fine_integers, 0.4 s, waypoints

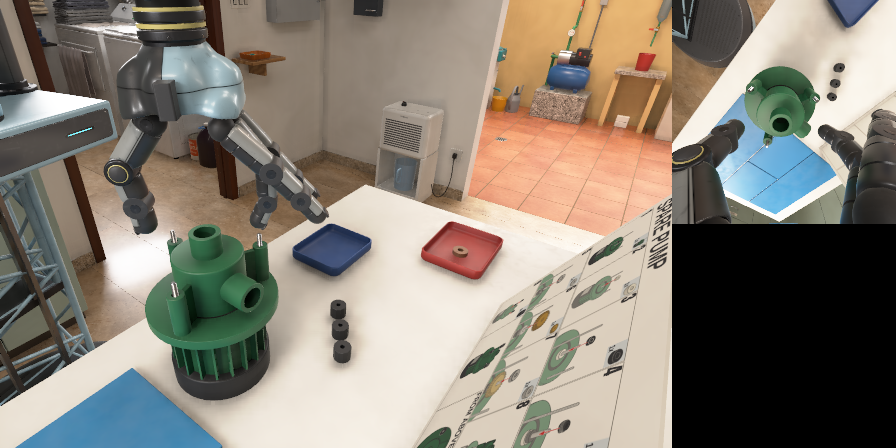R 625 -80 238, 4 0 -100, 90 43 3, 101, tips 0 -66 176, 30 117 164, 0 58 178, -30 123 158. Base. Camera 896 -412 467, -29 81 -51, 94 35 3
62511,-7972,23817,16591,26256,264,10099,0,-6639,17611,3034,11693,16375,0,5790,17805,-3034,12293,15850,0,0,0

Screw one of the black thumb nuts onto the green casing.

63205,-7061,25134,16603,26280,223,8689,0,-5613,17607,3034,12438,15639,0,5089,17805,-3034,12457,15676,3,-6,-13
